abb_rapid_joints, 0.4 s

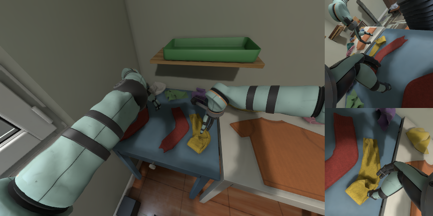R joints 111 40 -98 85 -108 83 -111, 555 -43 821, -45 22 -87, 78 -38 -50, 47, tips 12 9 105, 18 69 105, 3 69 105. L joints 115 11 132 56 51 127 -2, 623 245 842, 0 -1 -100, 13 99 -1, 53, tips 13 -7 105, 18 -72 105, 3 -72 105. Torso joints 145. Base. Head 17 29. Camera 219 27 1258, 68 26 -68, 29 -96 -8
T_ROB_R: MoveAbsJ [111.1,39.9,-97.8,84.9,-107.7,83.5,-111.0], vmax, fine, tool0;
T_ROB_R: g_MoveTo 47.4;
T_ROB_R: Set_thumb [12.5,9.3,104.7];
T_ROB_R: Set_index [17.8,69.3,105.4];
T_ROB_R: Set_middle [3.5,69.4,105.4];
T_ROB_L: MoveAbsJ [114.5,10.7,131.9,56.4,51.2,126.6,-2.0], vmax, fine, tool0;
T_ROB_L: g_MoveTo 52.7;
T_ROB_L: Set_thumb [12.6,-6.7,104.5];
T_ROB_L: Set_index [17.9,-71.9,105.3];
T_ROB_L: Set_middle [3.1,-72.1,105.1];
Set_torso [145.0];
Set_base [0.0,0.0,0.0];
Set_head [17.2,28.6];

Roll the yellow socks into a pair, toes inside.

T_ROB_R: MoveAbsJ [112.9,39.4,-99.6,90.9,-113.3,83.0,-102.0], vmax, fine, tool0;
T_ROB_R: g_MoveTo 51.4;
T_ROB_R: Set_thumb [12.5,7.7,104.7];
T_ROB_R: Set_index [17.8,70.8,105.4];
T_ROB_R: Set_middle [3.5,71.0,105.4];
T_ROB_L: MoveAbsJ [114.6,10.7,131.9,56.6,51.2,126.6,-2.1], vmax, fine, tool0;
T_ROB_L: Set_thumb [12.6,-6.5,104.5];
T_ROB_L: Set_index [17.9,-71.4,105.3];
T_ROB_L: Set_middle [3.2,-71.6,105.1];
